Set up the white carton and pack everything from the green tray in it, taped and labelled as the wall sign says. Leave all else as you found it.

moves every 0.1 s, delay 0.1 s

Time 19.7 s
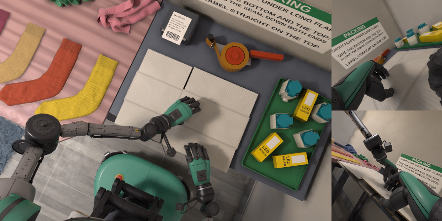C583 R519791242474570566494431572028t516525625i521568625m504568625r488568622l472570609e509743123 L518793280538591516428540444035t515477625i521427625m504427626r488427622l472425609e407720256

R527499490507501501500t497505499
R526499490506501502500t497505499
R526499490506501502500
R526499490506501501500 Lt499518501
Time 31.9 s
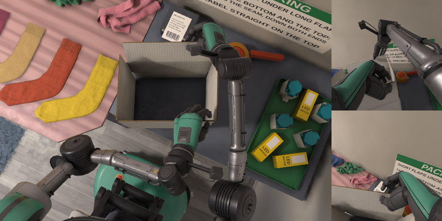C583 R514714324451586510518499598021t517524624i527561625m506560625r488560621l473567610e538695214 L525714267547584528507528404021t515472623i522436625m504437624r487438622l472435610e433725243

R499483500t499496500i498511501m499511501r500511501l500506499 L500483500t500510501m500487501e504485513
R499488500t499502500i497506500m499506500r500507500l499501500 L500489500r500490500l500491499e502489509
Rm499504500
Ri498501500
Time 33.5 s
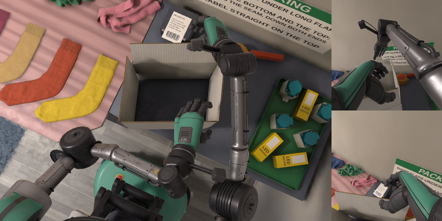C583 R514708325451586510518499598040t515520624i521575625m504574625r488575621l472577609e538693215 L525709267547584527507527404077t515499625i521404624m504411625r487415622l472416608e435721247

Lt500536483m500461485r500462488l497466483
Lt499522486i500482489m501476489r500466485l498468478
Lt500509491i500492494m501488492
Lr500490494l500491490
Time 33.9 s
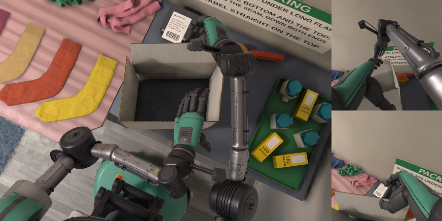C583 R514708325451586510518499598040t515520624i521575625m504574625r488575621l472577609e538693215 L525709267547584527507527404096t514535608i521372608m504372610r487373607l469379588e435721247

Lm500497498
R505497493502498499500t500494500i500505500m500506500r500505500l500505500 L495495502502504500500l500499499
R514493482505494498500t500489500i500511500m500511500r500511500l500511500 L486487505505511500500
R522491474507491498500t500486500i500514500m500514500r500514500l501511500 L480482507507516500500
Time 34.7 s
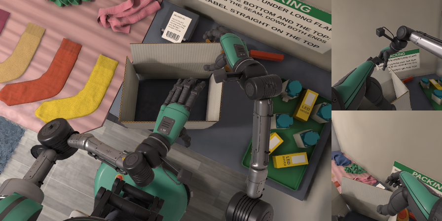C583 R527703309453587514500484599070t515504625i521589625m504589625r488590621l473589609e551701202 L514699270556580522476541412096t515536606i521370607m504369608r487369605l469375583e415722254

R523495470507490498500 L486488504508517498500
R524497470507490498500l499500500e518508475 L488490503508517498500
R523496470508490498500l499500500e516506474 L489492503507517498500
R523497470508490498500 L490493502507517498500
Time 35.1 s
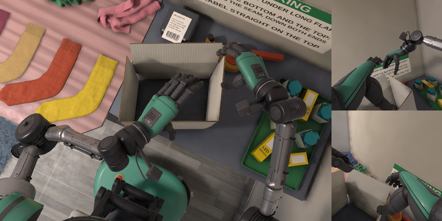C583 R537702297454587518485473595070t515504625i521589625m504589625r488590621l472591608e559705191 L509695271563576515457550425096t515536606i521370607m504369608r487369605l469375583e400720256

R523498469507490498500l500501500 L491493502508517498500
R523499469507490498500 L492496501508518498500
R523498470507490498500 L493497501508518498500
R523499470507490498500 L494497501508517497500
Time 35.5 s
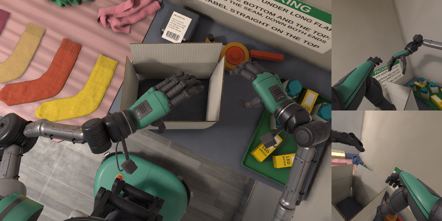C583 R547701284455587522470463588070t515504625i521589625m504589625r488590621l472592608e563708181 L506692271568573507441559445096t515536606i521370607m504369608r487369605l469375583e386716256

R523499469507490497500 L495497500508517497500
R523499469507490497500 L496498499508517497500
R523499470507490498500 L497499499508517497500
R523499470507490498500 L497500499508517498500
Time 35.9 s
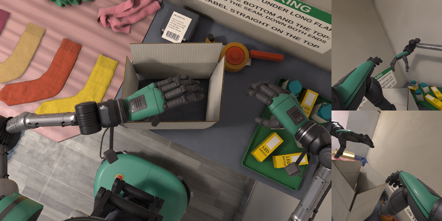C583 R557700271455586525457455578070t515504625i521589625m504589625r488590621l472592608e566710173 L504691271572570498433568469096t515536606i521370607m504369608r487369605l469375583e377709257

R523499470507490498500 L497500500508516498500
R523498469508490498500 L497500500509516497500
R522498469508490498500 L497499499509516497500
R523497470507490498500 L497499498509517497500
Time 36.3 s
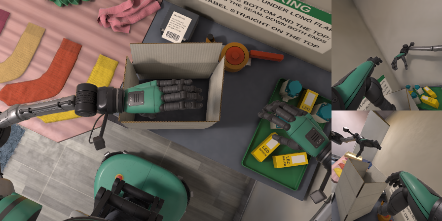C583 R567700258454584529445447565070t515504625i521589625m504589625r488590621l472592608e568710167 L502691271573568491432573493096t515536606i521370607m504369608r487369605l469375583e375705258

R523496470507490498500 L497499498509517497500
R523496470507490498500 L496498499510517497500
R523496471507490497500 L496498499510517497500
R518496477505492498500 L497498499508513497500
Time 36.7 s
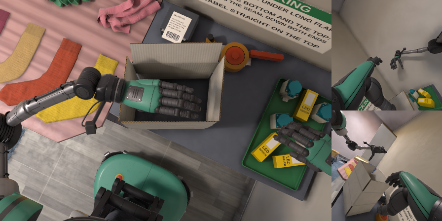C583 R577698245453582532434443550070t515504625i521589625m504589625r488590621l472592608e570707164 L501690271572567483436574520096t515536606i521370607m504369608r487369605l469375583e382711258

R509498489 L498499499e505500502
hold
R499500500
L500499500500500500500
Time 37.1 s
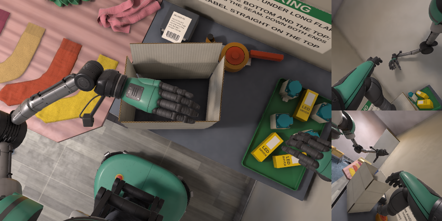C583 R579697243452582532433442546070t515504625i521589625m504589625r488590621l472592608e570706164 L501690270572566481438574525096t515536606i521370607m504369608r487369605l469375583e383711259

B501499504
B504498516
B509497533
B513496549
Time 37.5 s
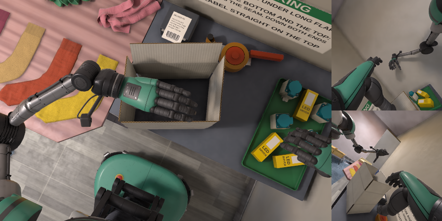C583 R577697249450582529430442543070t515504625i521589625m504589625r488590621l472592608e572706171 L497690273573567485437574523096t515536606i521370607m504369608r487369605l469375583e381711257

L500501504 B516495560
B517495566
B517496567
B516496562
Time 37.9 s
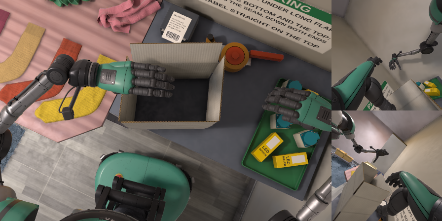C583 R565698278446582519424443529070t515504625i521589625m504589625r488590621l472592608e574706199 L482690286575567498434574510096t515536606i521370607m504369608r487369605l469375583e370711247

B514496552
B510497539
B505498522
R500499498
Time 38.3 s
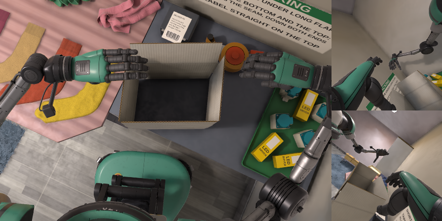C583 R554698294444582512421443520070t515504625i521589625m504589625r488590621l472592608e573706217 L471690293574566507433574502096t515536606i521370607m504369608r487369605l469375583e365711241

hold
hold
hold
hold
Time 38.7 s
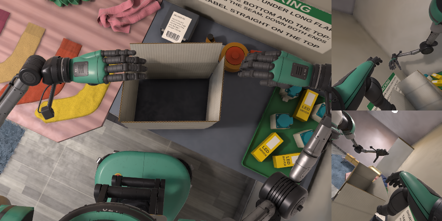C583 R554697293444582513421443520070t515504625i521589625m504589625r488590621l472592608e573706217 L471690292574566507433574503096t515536606i521370607m504369608r487369605l469375583e365711241

hold
hold
hold
hold
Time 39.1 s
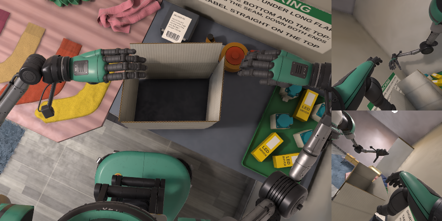C583 R554697293444582513421443520070t515504625i521589625m504589625r488590621l472592608e573706217 L471690292574566507433574502096t515536606i521370607m504369608r487369605l469375583e365711241

R500502500 L500502500e504507500
R500509501e495513505 L500508501e510522499
R500517501e492525508 L500517501e515536499
R500524501e492531508 L499525502e515542499
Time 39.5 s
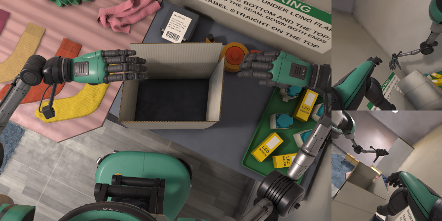C583 R554701293444582513421443520070t515504625i521589625m504589625r488590621l472592608e571711218 L471694292574566507433574503096t515536606i521370607m504369608r487369605l469375583e369719240

R500528500e494532506 L499528502e514542498
R500525500e495529505 L500525501e511537499
R500520500e497526505 L500521500500499500500e509532500
R499518499e498525505 L500519499e507529502
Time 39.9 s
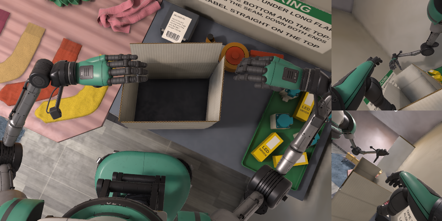C583 R554712294444582513421443520070t515504625i521589625m504589625r488590621l472592608e569722220 L471704293574566507433574503096t515536606i521370607m504369608r487369605l469375583e373732240

R499518499e498525505 L499519499e507529502
R500517500e497525506 L499517499e508528503
R500511500e498522508 L500511499e508525506
R500503499e498512506 Le507514505
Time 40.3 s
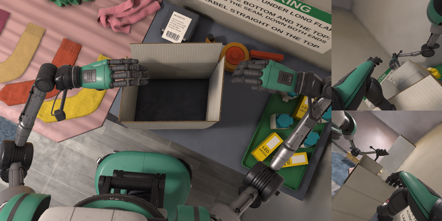C583 R554719294444582513421443520070t515504625i521589625m504589625r488590621l472592608e568733222 L471712292574567507433574502096t515536606i521370607m504369608r487369605l469375583e376745240

hold
hold
hold
hold
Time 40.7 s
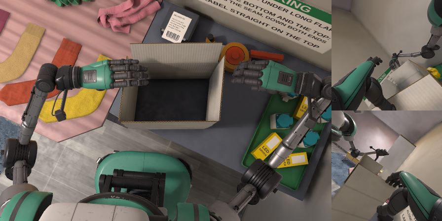C583 R554719293444582513421443520070t515504625i521589625m504589625r488590621l472592608e568736223 L471712292574566507433574502096t515536606i521370607m504369608r487369605l469375583e378748241

R497513501501500506500e499509492 L504509500
R494523501503500512500e498517484 L509517499500501500500
R491525500503500512500e498517482 L513520497
R489519500502500509500e499512485 L514518497
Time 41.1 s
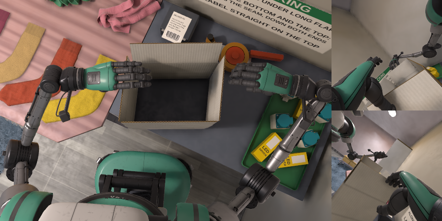C583 R551726294434574515428433518070t515504625i521589625m504589625r488590621l472592608e567741219 L474718292574566507433574503096t515536606i521370607m504369608r487369605l469375583e379750240

R484512501501500503500e498508491 L511515499500500501500
R480506502500500498500 L508511500
R477502504499499495500 L503505502500499501500
R476501505498498493500 L500502503500498501500
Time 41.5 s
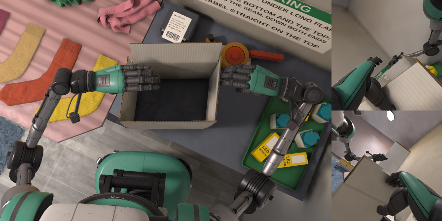C583 R544729294434574515428433518070t515504625i521589625m504589625r488590621l472592608e566743216 L478722292573568507432573503096t515536606i521370607m504369608r487369605l469375583e381752239

R475503505498498492500 L498500505500498500500
R474507505498498491500i500501500 L497500505500498500500
R473511505497498490500i500502500 L496500506500498500500
R473514505497498489500 L495500506500498499500
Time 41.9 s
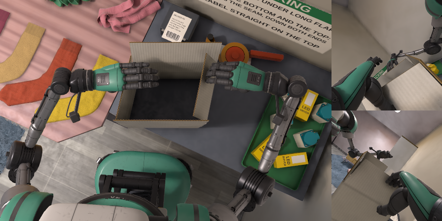C583 R534732296443582511420443517070t515504625i521589625m504589625r488590621l472592608e565743219 L476722294573568509431573500096t515537606i521370607m504369608r487369605l469375583e380751239

R476518504498497488500 L494499506500498499500
R480521503498497488500 L493498503500498499500
R486522502498499488500 L492494496t499499501
R491521501498500489500m500501501 L492490489500499499500
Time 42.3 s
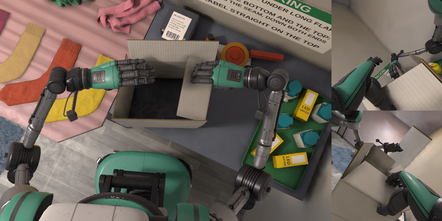C583 R526738298455589507412455516070t515504625i521590625m504589625r488590621l472592608e564743220 L474722295573567511432574499096t515537606i521370607m504369608r487369605l469375583e379751238

R495519500497500491500 L494486482
R498517501497500493500i500498500 L498485477
Rm499496502 L506486477500500502500
R500505501499500498500m499495501 L513489480500500504500t501500500
